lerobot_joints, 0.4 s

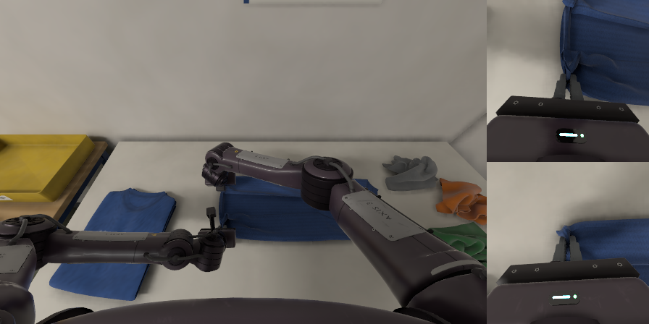R joints 67 -7 -95 52 -60 -39 140, 571 81 818, 43 -5 -90, 0 -100 5, 7. L joints 46 45 -102 121 -5 -73 106, 372 76 819, 57 -4 -82, 0 -100 5, 8. Torso joints 774. Base. Head 0 50. Camera 131 2 1481, 64 0 -77, 0 -100 0
{"right_j1.pos": 67.4, "right_j2.pos": -6.8, "right_j3.pos": -95.4, "right_j4.pos": 52.2, "right_j5.pos": -59.6, "right_j6.pos": -38.5, "right_j7.pos": 140.2, "right_grip.pos": 7, "left_j1.pos": 46.1, "left_j2.pos": 44.6, "left_j3.pos": -102.5, "left_j4.pos": 120.7, "left_j5.pos": -5.4, "left_j6.pos": -72.7, "left_j7.pos": 106.0, "left_grip.pos": 7, "t1.pos": 774.0, "forward.pos": 0.0, "left.pos": 0.0, "turn_left.pos": 0.0, "pan.pos": 0.0, "tilt.pos": 49.9}

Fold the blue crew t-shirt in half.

{"right_j1.pos": 67.3, "right_j2.pos": -5.6, "right_j3.pos": -95.5, "right_j4.pos": 53.3, "right_j5.pos": -59.4, "right_j6.pos": -38.4, "right_j7.pos": 140.1, "right_grip.pos": 6, "left_j1.pos": 45.5, "left_j2.pos": 43.9, "left_j3.pos": -101.9, "left_j4.pos": 120.2, "left_j5.pos": -5.7, "left_j6.pos": -72.8, "left_j7.pos": 106.0, "left_grip.pos": 6, "t1.pos": 773.6, "forward.pos": 0.0, "left.pos": 0.1, "turn_left.pos": 0.0, "pan.pos": -0.1, "tilt.pos": 49.9}
